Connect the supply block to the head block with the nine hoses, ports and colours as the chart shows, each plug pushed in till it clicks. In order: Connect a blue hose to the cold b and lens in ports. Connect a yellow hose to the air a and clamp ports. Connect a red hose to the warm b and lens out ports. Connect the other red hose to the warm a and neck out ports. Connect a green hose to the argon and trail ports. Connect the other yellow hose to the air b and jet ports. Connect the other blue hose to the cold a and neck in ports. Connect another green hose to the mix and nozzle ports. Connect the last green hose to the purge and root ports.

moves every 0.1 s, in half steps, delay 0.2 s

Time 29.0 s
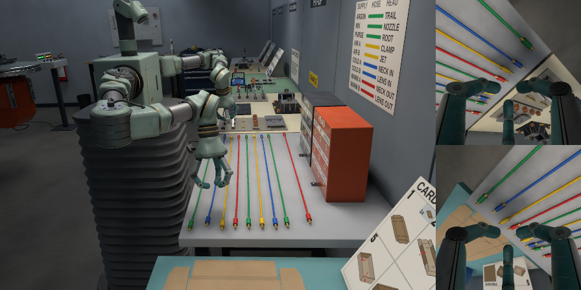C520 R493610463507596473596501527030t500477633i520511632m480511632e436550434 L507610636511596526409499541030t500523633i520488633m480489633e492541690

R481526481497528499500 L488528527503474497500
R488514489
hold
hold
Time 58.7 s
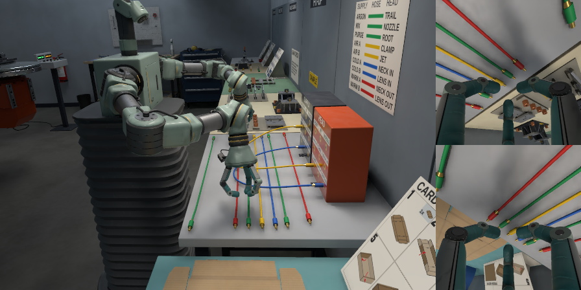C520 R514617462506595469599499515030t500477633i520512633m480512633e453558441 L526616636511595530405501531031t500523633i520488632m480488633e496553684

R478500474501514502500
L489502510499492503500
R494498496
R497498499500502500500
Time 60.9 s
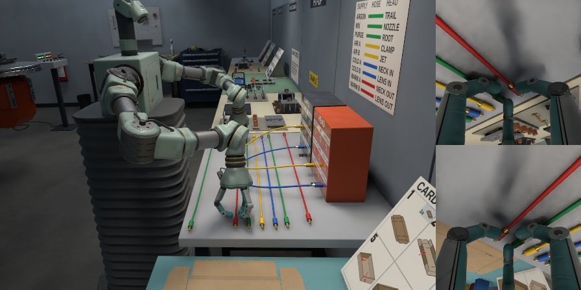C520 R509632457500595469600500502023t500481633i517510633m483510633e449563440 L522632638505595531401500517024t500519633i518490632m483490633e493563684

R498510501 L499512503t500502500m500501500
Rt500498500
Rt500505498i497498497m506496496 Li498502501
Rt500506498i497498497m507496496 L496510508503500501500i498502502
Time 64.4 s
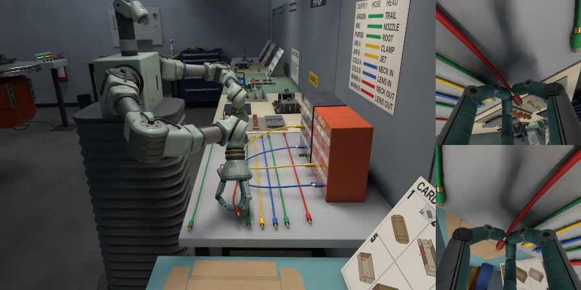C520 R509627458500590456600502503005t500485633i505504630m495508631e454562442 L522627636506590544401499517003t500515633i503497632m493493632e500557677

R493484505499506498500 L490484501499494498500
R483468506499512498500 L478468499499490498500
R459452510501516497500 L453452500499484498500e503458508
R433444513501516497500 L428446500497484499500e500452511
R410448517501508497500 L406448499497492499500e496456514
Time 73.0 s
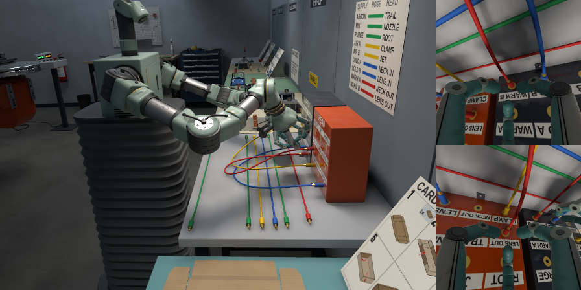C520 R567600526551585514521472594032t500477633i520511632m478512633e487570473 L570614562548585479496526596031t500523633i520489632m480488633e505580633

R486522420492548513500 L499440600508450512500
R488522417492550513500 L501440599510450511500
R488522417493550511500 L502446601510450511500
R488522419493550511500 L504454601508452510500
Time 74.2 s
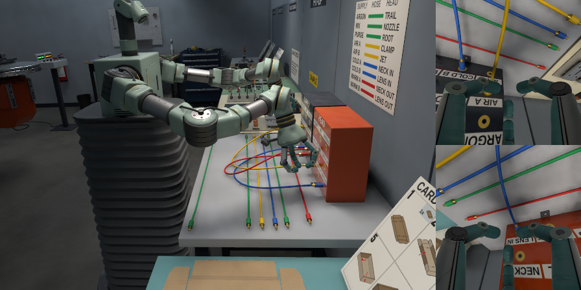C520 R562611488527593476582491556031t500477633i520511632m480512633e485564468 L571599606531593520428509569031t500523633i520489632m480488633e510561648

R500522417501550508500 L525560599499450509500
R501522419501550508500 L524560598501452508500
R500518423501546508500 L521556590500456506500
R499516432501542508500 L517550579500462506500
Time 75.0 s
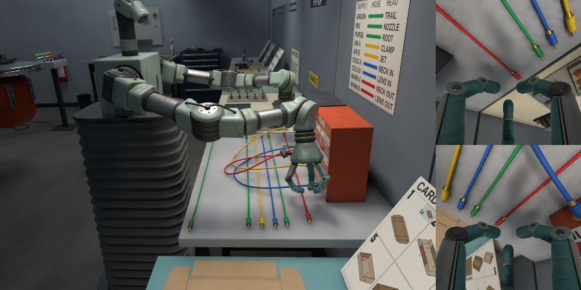C520 R563618464504595470599499510031t500477633i520511632m480512633e490562474 L578616633509595529404501528031t500523633i520489632m480488633e509564649

L496500506500498500500
hold
hold
hold
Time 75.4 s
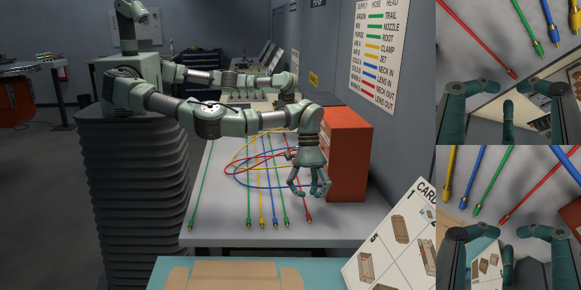C520 R563619461501595470600500504031t500477633i520511632m480512633e491561476 L579618637507595530402500522031t500523633i520489632m480488633e509564647

hold
hold
R494494502
hold
L494496500
hold
hold
L494496502
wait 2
R493510498499502498500 L496512506500498500500
R492528494499504498500 L495528510
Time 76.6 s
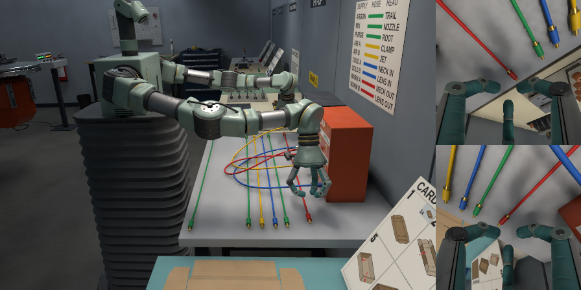C520 R563618461501595470600500504031t500477633i520511632m480512633e491561476 L579618637507595530402500522031t500523633i520489632m480488633e509564647

R490554491499506498500 L495554515500496500500
R492570490499506498500 L497570516499496498500
R493572492 L496570512499496498500
R494560496t500504500i496498500m504498500 L496562508t500496500i496502500m504502500
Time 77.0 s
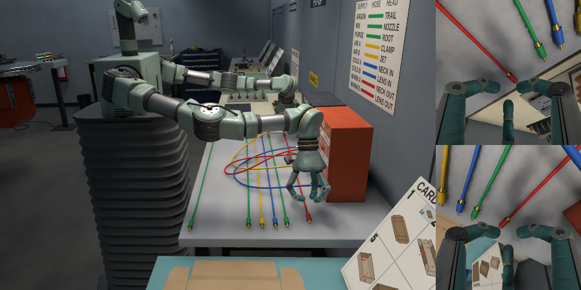C520 R563623460501595470600500502031t500477633i520511632m480512633e491563476 L579623638506595530402500520031t500523633i520489632m480488633e509565647

R494544500t500512500i490494500m511494500 L495544504t500488500i490506500m510506500
R494530500t500504500i496498500m505497500 L495530504t500496500i496502500m504503500
R494520502t500503500i495498500m505497499 L494520502t500497500i495502500m505503500
R494514502t500497500i495497500m501499499 L494514502t500502500i495503500m501500500
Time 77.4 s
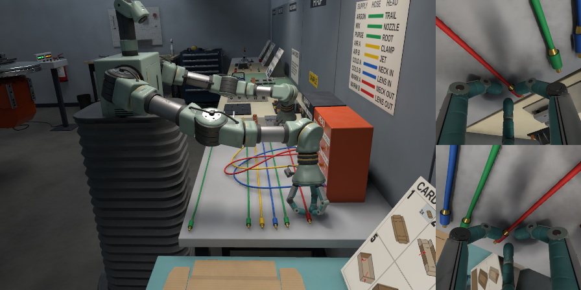C520 R563633459501595469600499501018t500483633i515509633m485509633e491567479 L579633639506595530402500519018t500517633i515491633m485491633e508569645

Ri497498501 Lt500501500i496502500
Ri497497501 Li497503501
Rt500504498i498498498m504497497 Lt500496498i498502498m505503497
Rt500511494i490493492m513492491 Li497503497m506504496
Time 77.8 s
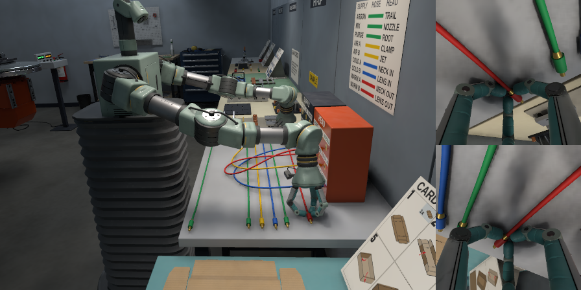C520 R563634460502595470600498501014t500482633i510507632m487508633e491568480 L579634639507595529402501519014t500518633i510493632m487492633e508570644

Rt500517489i483490484m520488483 Lt500495498m506504496
Rt500518488i483489484m520487481 Lt500495497i497503498m505505496
Rm517487483 Lt500494497i497503499m505505497
R491500499494500502500i484490486m516486485 L491498505504500501500i497503499m505506497
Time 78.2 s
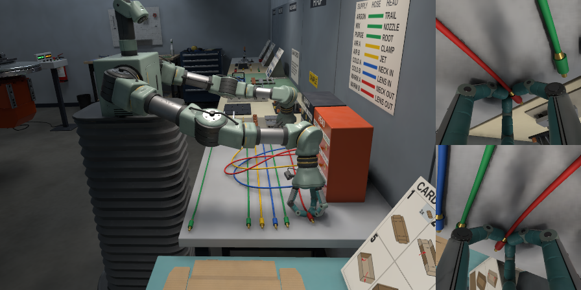C520 R563635460502595470600498501005t500485631i505504628m493508629e492568480 L579635639507595529402501519009t500516632i507495629m491492631e508570644

R492490501490500501500t500516489 L492490503509500501500t500493496i496503498m505506496
R491478503486500503500t500517488i484490485 L492476501515500501500t500492496i496504497m506507495
R492462507480500503500i483490485m517486484 L492462496519500500500t500491495i495504496
R494452508480500503500t500518487i483490484m517486483 L494452494521500499500i494505496m507508494
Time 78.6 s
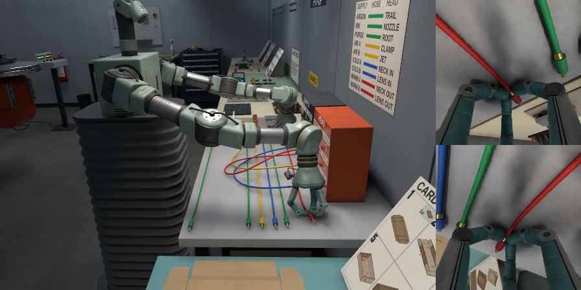C520 R563634460502595468600498501004t500485632i505503629m494508630e491568480 L579634639507595531402501519007t500516632i506495629m493492631e508570644

R494452508479500501500t500517488i484490485m515487485 L492452494518500498500t500490494i493505495m507509493
R494462508t500514491i488492490m512489489 L492462496515500499500i492505495m508509493
R496476506490500501500 Lt500489494i491506494m509509492
Lt500489493i491506493m509510491
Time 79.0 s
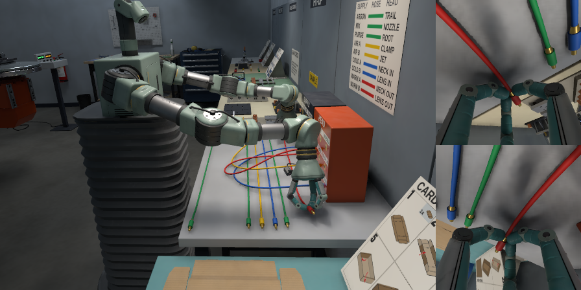C520 R563629460501591459600500501004t500486632i505503630m495508630e491567479 L579628638507591540402499519006t500515632i506496630m494492631e509569642

Ri487492489 Lt500488493i490507492m510510491
Lt500487492i489507491m511511490
hold
Lt500486491i487508490m511511489
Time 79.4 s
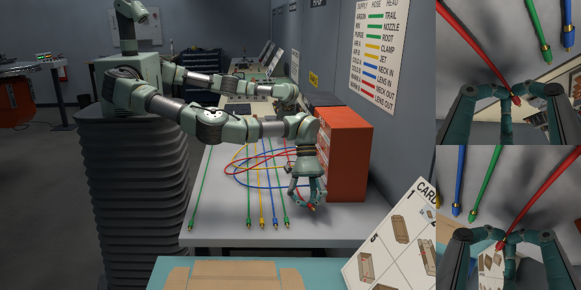C520 R563627460500590456600500501004t500485633i505504630m495508630e492567480 L579627638507590543402498519005t500515633i506496630m495492631e509568641

Li487508488m512512488
hold
R494496502 L492496503t500485490
hold
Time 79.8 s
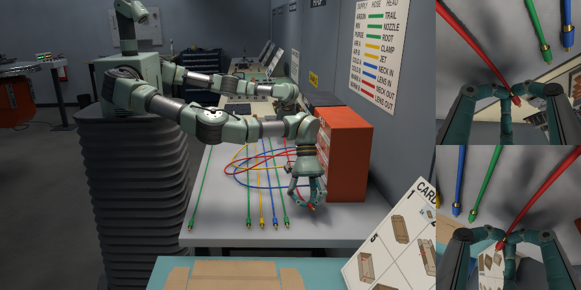C520 R563627460500590456600500501004t500485633i505504630m495508630e492566480 L579627638507590543402499519004t500514633i506496630m495492631e509568641

hold
hold
Li486509488
hold
hold
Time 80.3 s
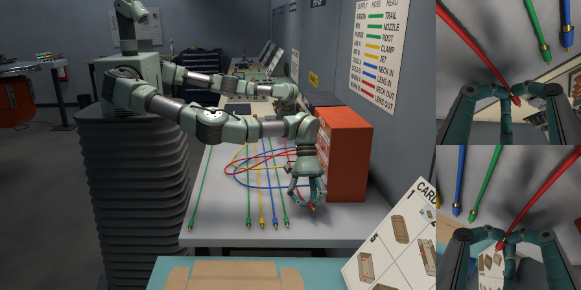C520 R563627460500590456600500501004t500485633i505504630m495508630e492567480 L579627638507590543402498519004t500514633i506496631m495492631e509568641

R493484505499504498500 L485486501501494497500
R489472506499508498500 L474474499501488497500
R474456509501512497500 L451460498499482498500
R453450512502514499500 L426452501499478498500
R420456514502512499500 L399458504499482498500t500485489i485509487m513513487
R390470513t500515490i486492488m513488488e436498410 L379468507t500483488i483510485m515514485e475486611
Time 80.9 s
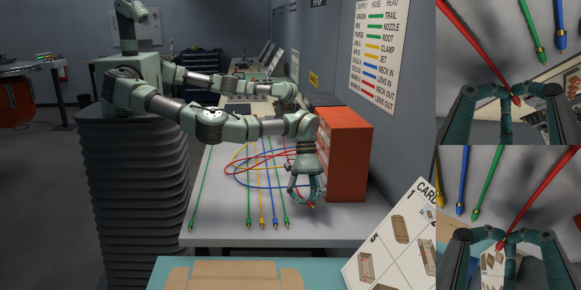C520 R562624461499590456600500498004t500485633i505504630m495508631e491566479 L577624638506590544401499515004t500514633i506496631m495492631e509568644

R369480513t500517488i484490485m515487485 L364480510t500481486i482511482m517515482e474458619
R358488512t500518487i483489483m517486483 L353488512500498500500t500481485i481512480m518515480e473444616
R353492512t500519485i482489481m518485481 L347494512t500481485e470448602
R352494512 L345498512e469456587
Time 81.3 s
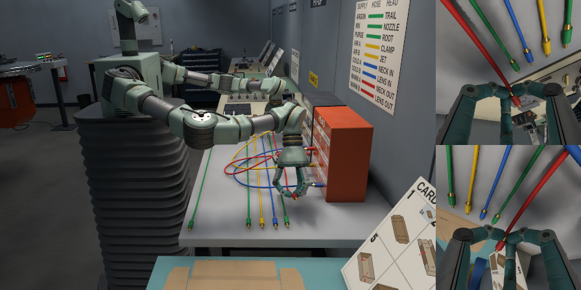C520 R549619463498590456600499493004t500486633i505504630m495508631e483565466 L562619638505590544400502508004t500514633i506496631m495492631e505568659

R352496512503502503500t500519486 L348498514e469464575
R352494512 L350496513e470468566
R353494512 L352494512498498505500e471472557
R354494513 L353494512e473474550
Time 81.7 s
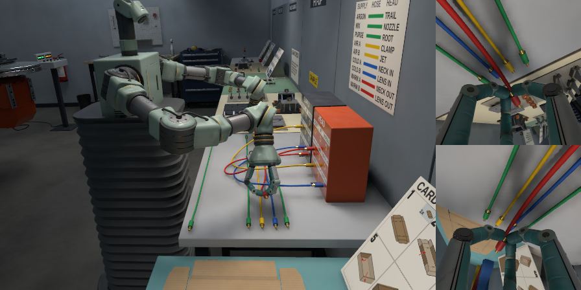C520 R528618464498590456600498493004t500486633i505503630m495508631e469562452 L540618639505590544400502508003t500513633i506496631m496492631e501560674

R354494513 L353494512e477472542
R356494513501500502500 L355494511499500503500e481476530
R371490512501494502500 L370492506501506502500e488482521
R397488513501486502500 L396488499501514502500e497482510
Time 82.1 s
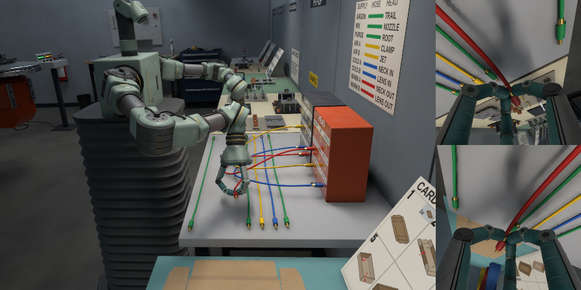C520 R507618466498590457600499493004t500486633i505504630m495508631e457559443 L518618641504590543400501507003t500513633i506496631m496492631e496555683

R458482513498472501500 L455482486503526501500e509490490
R519480512498462501500 L516478473503538501500
R569476509496452499500t500516489i485491487m514487486 L566476464504546499500t500484488i484510485m514513485
R593476510496450499500t500514490i487492488m512488488 L590476460504552499500t500485490i486508488m512512488e523498464
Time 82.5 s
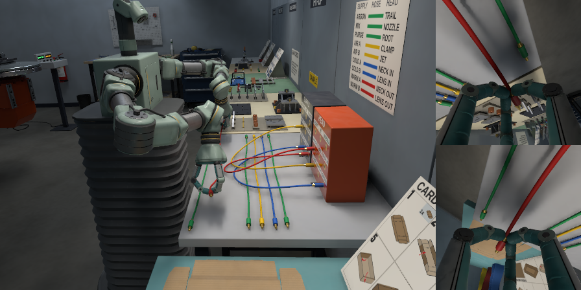C520 R490616467500590457600499498004t500486633i505504630m495508631e447556438 L502617641506590543401501513003t500513633i506496631m496492631e495552685

R600474511496448499500 L595476456504552499500
R598474514496448499500m513488488 L594474454504554499500e521502465
R593474518497446497500t500515490 L589474447503554497500e522506460
R591476523497446497500 L585476440501554497500
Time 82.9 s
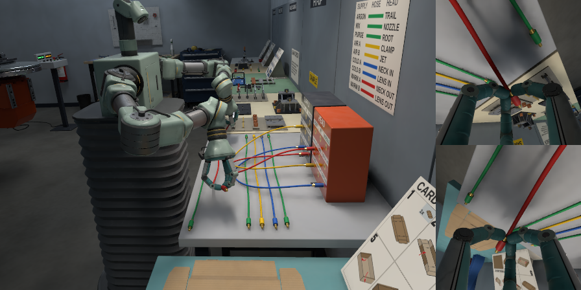C520 R502613469511590457597499523004t500486633i505504630m495508631e451557440 L513613635517589542407500537003t500513633i506496631m496492631e498552680

R587476529499446496500 L580478431501554496500
R585478536499446496500 L575480425499554496500
R579478544501446496500 L570480416499554496500
R574480548502446495500 L565482409497554497500e516558443
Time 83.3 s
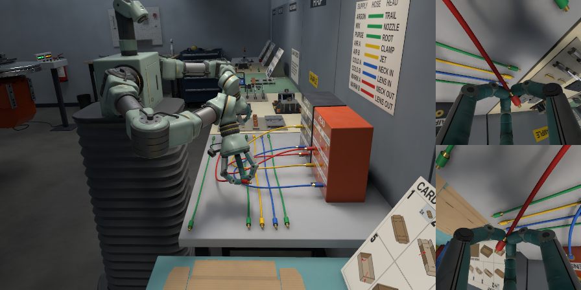C520 R517610471523589460588499548004t500486633i505504631m495508631e456560443 L527610627528589537420500560003t500513634i506496631m496492631e501553675

R572482553502446495500 L561482404496552495500e514564438
R569484556502446495500 L558484399496552495500e511570435
R571490562505446496500 L557484391495552498500t500484488i484510485m514514485e510570426
R572496566506448498500 L559486384494552500500t500482487i482511483m516515483
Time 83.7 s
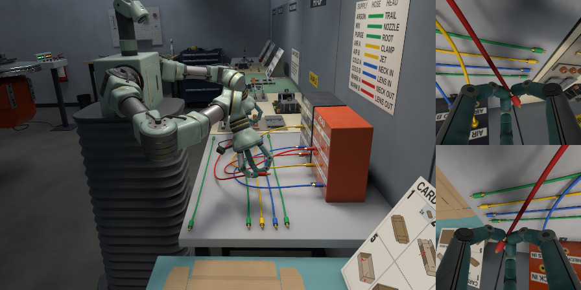C520 R529608478534589469571497570004t500486633i505504631m495508631e460564446 L538608613538589526440502580003t500513634i506496631m496492631e504560667

R575510573506450500500 L560488375492550503500t500480485i480512480m518516480
R576522577508452504500e552546556 L560490369491548505500
R576536581510456505500e554548564 L558492365490542508500
R574546584512460509500t500516489i486491487m514487487 L557494361488538508500
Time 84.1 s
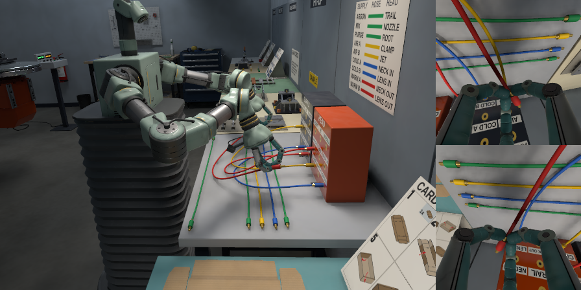C520 R540607488541589481550495587004t500486633i505504631m495508631e466568451 L547606596543589513463504593003t500513634i506496631m496492631e506569655

R572554585512462509500 L554494360489536510500
R572558585510464509500t500517487i484490484m516486484 L553498362489534510500
R567562576509470507500t500519486i482489482m517485482 L553508379491528510500
R563564563506476506500t500520485i481488481m518484480 L550520402492522507500
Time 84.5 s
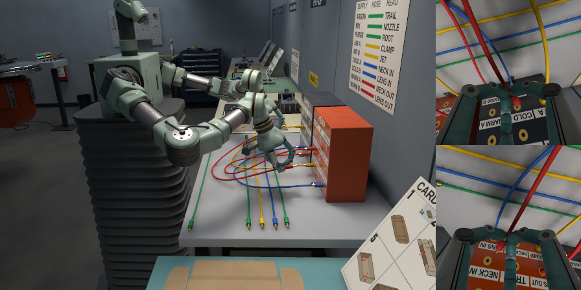C520 R552614500540591495530492595004t500486634i505504631m495508631e474574460 L557606575540592500482508598003t500513634i505496631m496492631e508573637

R551558541504484505500 L542530434495514504500
R537548525 L533530463496508501500
R521530512 L519522483
Rt500518486i482489482m517485482 L509512495
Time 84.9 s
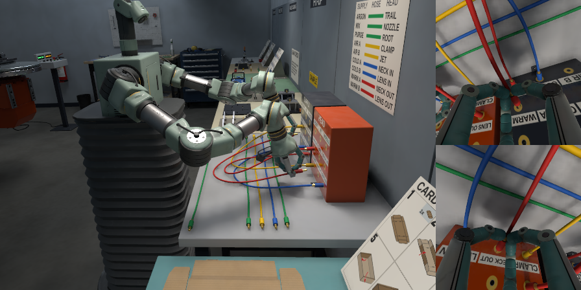C520 R562624510536593505517489598004t500486634i505504631m495508631e481579471 L565608558535593491495511599003t500513634i505496631m496492631e508572621

R501504504t500515490i486491488m513488488 L502502499t500483488i484510485m515514485
Lt500485489i485509487m513513487
R499498503
R499496503499500498500t500515489m513487487
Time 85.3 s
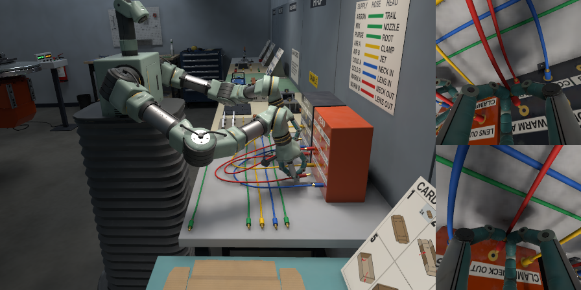C520 R565628511535593506515488598004t500486634i505504631m495508631e482581475 L567611556534593490496512599003t500513634i505496631m496492631e507573618

Ri486491487
hold
hold
hold
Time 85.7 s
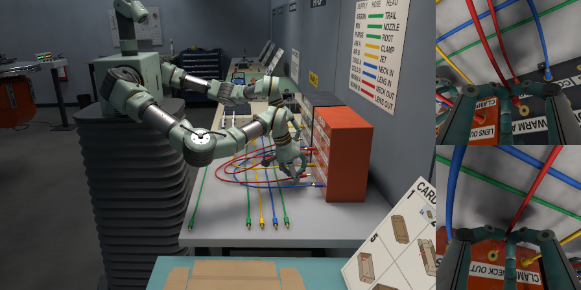C520 R565628512536593505515489598004t500486634i505504631m495508632e482581475 L568611556535593490496512599003t500513634i505496631m496492632e507573618

L499496503
hold
L499496504
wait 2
R508494499 L506492506
R516492497 L513490508
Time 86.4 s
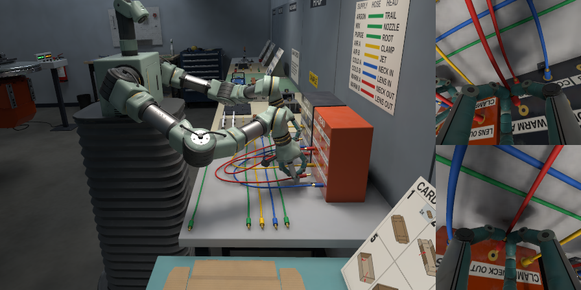C520 R565628512536593505515489598004t500486634i505504631m495508632e482581475 L568611556535593490496512599003t500513634i505496631m496492632e507573618

R524492496 L521490505
R527494497 L524494502
R525498500 L523498500
R522500503 L521500499
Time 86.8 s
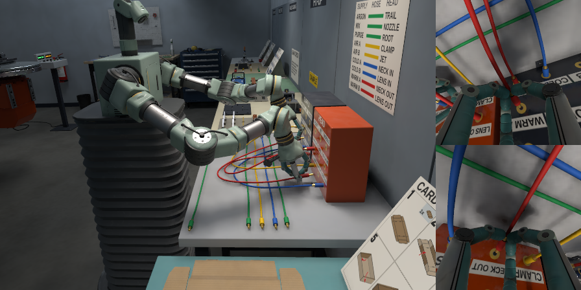C520 R567628511536593505515488598004t500486634i505504631m495508632e483580476 L570611556534593490496512599003t500513634i505496631m496492632e508571617

R518500504 L516500498
R514498504 L513500500499502498500
R511494500501502496500 L509496501498500494500
R507488502500504489500 L503490503499500490500
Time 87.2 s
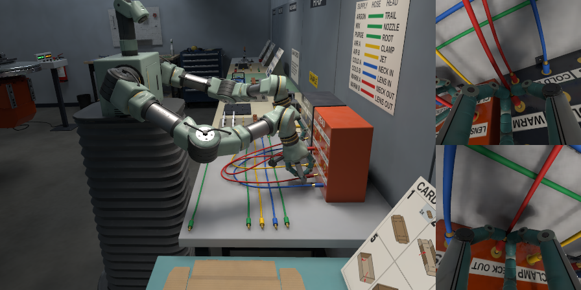C520 R571628511536593506515488598004t500486634i505504631m495508632e485580478 L574611556534593490496512599003t500513634i505496631m496492632e508569615

R504484501501506485500 L502486506497498486500
R506482500502506480500t500517488i484490485m515486485 L504484505498498482500
R508482499501506478500t500519486i482489482m517485482 L506486506497498480500t500484488i484510486m514513486
R510486499500506475500t500521484i480488480m519484480 L508488504496498478500t500482486i482511483m516514483
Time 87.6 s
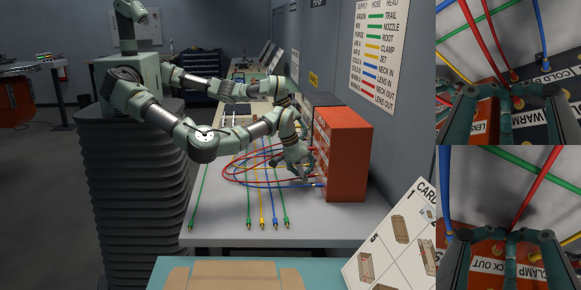C520 R572627511540592505516487598004t500486634i505503631m495508632e485580478 L575610556539592489497513599003t500514634i505496631m496492632e508570615

R513486500499506473500 L510490505496496476500t500480484i481512481m517515480
R513490502499506473500 L511492502496496476500t500479483i480512479m518516479
R523490500500504477500 L520492502497496480500
R534490499 L530492500i480512480
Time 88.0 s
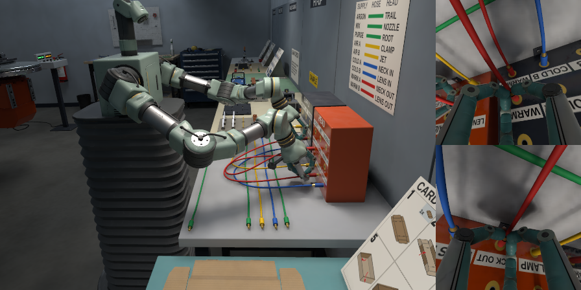C520 R573626511550587504518486597003t500486634i505503631m496508631e482583476 L576609556548587489497515599003t500514634i505497631m496492631e508573618

R534492499 L532492501
hold
R521492499 L518492502
R516492498 L514492504
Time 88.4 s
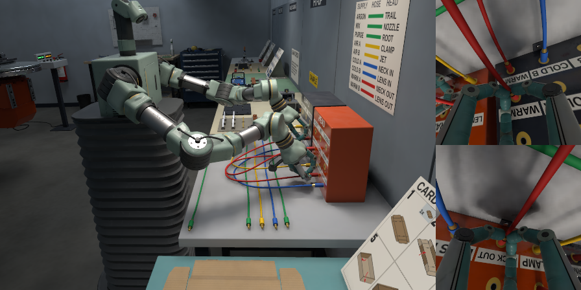C520 R575626510556583503518484597003t500486634i506503631m497508631e481585476 L578609556553584488497516599003t500514635i506497631m497492631e507574619

R508492499 L506492504
R500492500m517484480 L498492505
R496492501 L493492505
R492492503 L489492506
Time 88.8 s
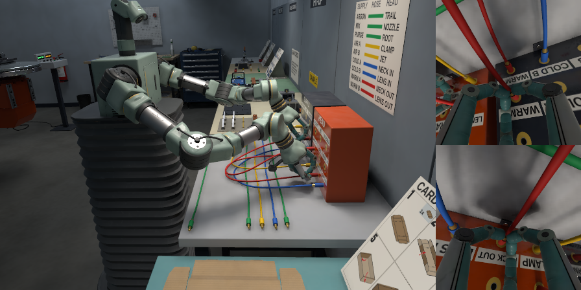C520 R575626510556583503518484597003t500486634i506503631m497508631e481585476 L578609556554584488497516599003t500514635i506497631m497492631e507574618

hold
R494492502 L491492505
hold
hold
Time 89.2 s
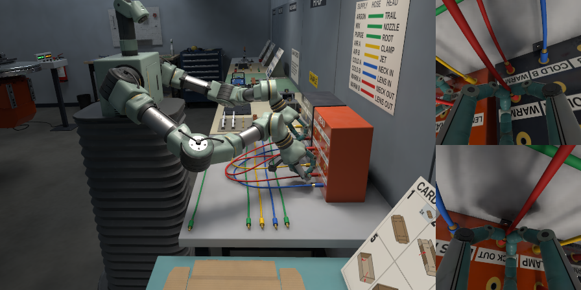C520 R575626510557582503518484597003t500486635i506503631m497508631e480585475 L578609556554583488497516599003t500514635i505497631m496492631e507575620

R498494501m518486480 L497492503m518514480
R501494502t500515488i487493487m511490486 L499492503t500486488i487508487m512510487
Rt500502496i502501497m497499496 L501492502t500498495i502499497m497502497
R501494502t500493498i513508501m486505501 L501492502t500508499i513493501m486495501
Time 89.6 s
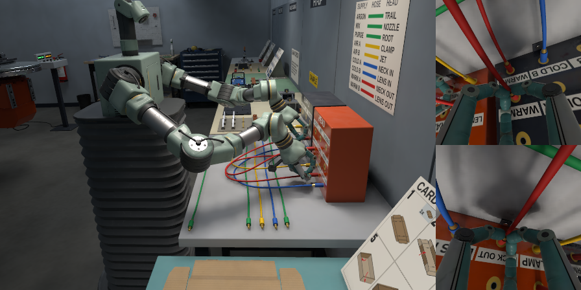C520 R575626510557582503518484597003t500486635i505503631m497508632e480585474 L578609556554583489497516599003t500514635i505497631m497492631e507575620

Rt500490499i515509502m484503502 Lt500510499i515492502m485495502
R499494503t500490499i516509503m485503503 L497494503t500510500i516491503m486495503
R491486503t500496500i507504502 L491488503t500504499i507496501m492499501
R484472502i502501501m493502502 L483474506i502499500m493500500
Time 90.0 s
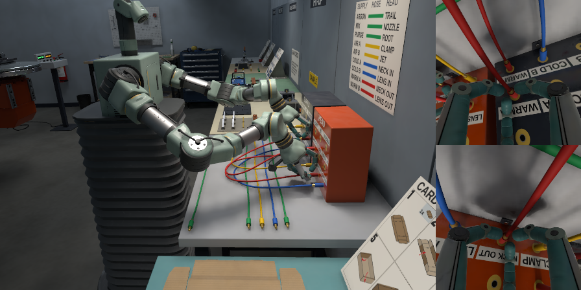C520 R575625510557582503518484597023t500479633i516510632m486510631e480585475 L578608556555583488497516599023t500521633i516491632m486489632e507574620

R470456500498498505500i499499500m493501502 L469458509504502505500t500499500i499501500m493501501
R454446497494496513500t500501500 L456448513508504510500
R437442489493502522500m499500500 L439448530510498518500m499500500
R424446476493510528500m501500500 L430456548512490521500m502500500
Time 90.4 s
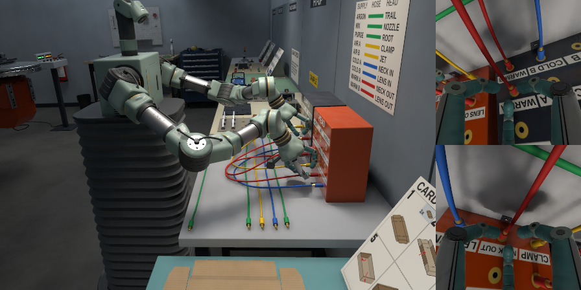C520 R573622510557582503517484597032t500476633i521512633m479512633e479584473 L576605557554584489497515599032t500524633i521488632m479489632e507574621

R422460460494524525500m502500500 L430478572509476520500
R428476447497536520500 L438498590506464517500
R434488439497546516500 L446512600505456513500
R439494435498550511500 L452520604503452509500
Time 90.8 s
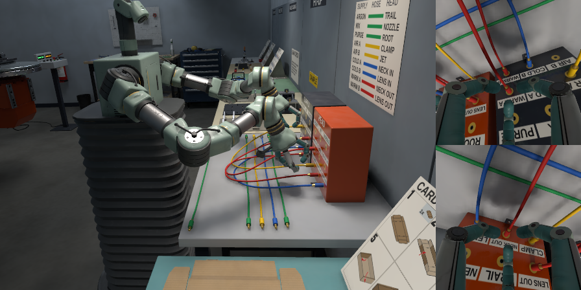C520 R562615506547588498524490597031t500477633i520512633m479512633e479578468 L566600563546589496491510599031t500524633i520489632m479489632e509571624

R440494432499552509500 L455524605503450509500
R440494432499552509500 L455524605503450508500
R440494432499552509500 L453524606501450508500
R441496434499552509500 L453522606501450508500e496482578
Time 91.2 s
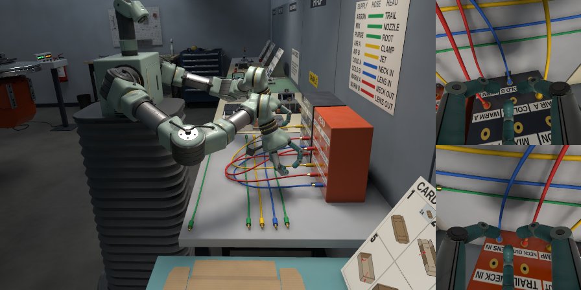C520 R553614496539591486548493587031t500477633i520512633m480512633e476575463 L559603578541591507467507594031t500524633i520489632m480489632e509572634

R442498433501552508500 L453522606501450508500e493482577
R442500433501552508500 L455524605501448508500
R442502432503552508500 L454524603499448509500
R440502432502552506500 L455522605498450507500
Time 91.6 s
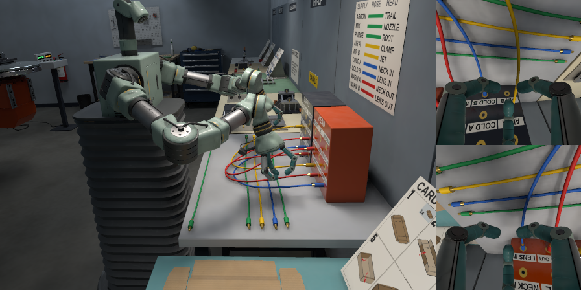C520 R544614485530592477570495572031t500477633i520512633m480512633e472571457 L552607594535592517444505583031t500524633i520489632m480489632e508569647

R440504432502552506500 L455522605498450507500
R440504432502552506500 L455522605498450507500
R440506432504552505500 L455522605498450507500e472488578
R440506432504552505500 L453524606498450505500e467498575
